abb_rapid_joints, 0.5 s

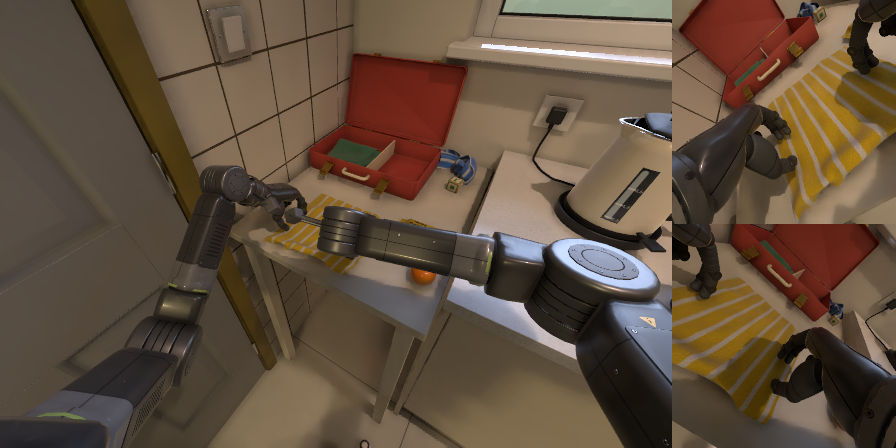R joints 84 1 -92 84 35 -89 96, 550 83 859, 14 1 -99, 97 -19 14, 34, tips 15 23 124, 23 72 125, 7 72 125, -10 40 66, -21 39 60. L joints 42 22 -5 88 40 -81 -17, 608 259 858, 11 -9 -99, -90 42 -13, 34, tips 15 -22 124, 24 -72 126, 6 -71 125, -9 -40 66, -22 -39 60. Torso joints 242. Base. Head 13 38. Camera 121 21 1335, 71 18 -68, 23 -97 -2
T_ROB_R: MoveAbsJ [84.4,1.4,-91.7,83.6,34.6,-88.6,95.8], vmax, fine, tool0;
T_ROB_R: g_MoveTo 33.6;
T_ROB_R: Set_thumb [15.4,23.3,124.3];
T_ROB_R: Set_index [23.5,71.8,125.3];
T_ROB_R: Set_middle [6.5,71.9,125.4];
T_ROB_R: Set_ring [-9.5,40.2,66.3];
T_ROB_R: Set_little [-20.9,39.0,59.8];
T_ROB_L: MoveAbsJ [42.2,21.6,-4.5,87.8,40.3,-81.3,-16.9], vmax, fine, tool0;
T_ROB_L: g_MoveTo 34.5;
T_ROB_L: Set_thumb [14.9,-22.3,124.2];
T_ROB_L: Set_index [24.1,-72.1,125.8];
T_ROB_L: Set_middle [6.4,-71.5,125.5];
T_ROB_L: Set_ring [-9.4,-39.9,65.6];
T_ROB_L: Set_little [-21.7,-39.0,60.0];
Set_torso [241.9];
Set_base [0.0,0.0,0.0];
Set_head [13.1,38.0];

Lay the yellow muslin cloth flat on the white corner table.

T_ROB_R: MoveAbsJ [83.6,0.7,-91.9,86.4,33.9,-91.4,98.0], vmax, fine, tool0;
T_ROB_R: g_MoveTo 34.6;
T_ROB_R: Set_thumb [15.8,22.1,124.5];
T_ROB_R: Set_index [23.4,72.0,125.5];
T_ROB_R: Set_middle [6.5,71.7,125.3];
T_ROB_R: Set_ring [-9.5,40.1,66.2];
T_ROB_R: Set_little [-20.5,39.0,59.8];
T_ROB_L: MoveAbsJ [38.8,23.0,-3.0,92.2,41.4,-82.4,-16.2], vmax, fine, tool0;
T_ROB_L: g_MoveTo 35.4;
T_ROB_L: Set_thumb [15.1,-21.8,124.3];
T_ROB_L: Set_index [24.1,-72.0,125.8];
T_ROB_L: Set_middle [6.4,-71.4,125.5];
T_ROB_L: Set_ring [-9.5,-39.9,65.5];
T_ROB_L: Set_little [-21.6,-39.0,60.1];
Set_head [13.0,38.2];
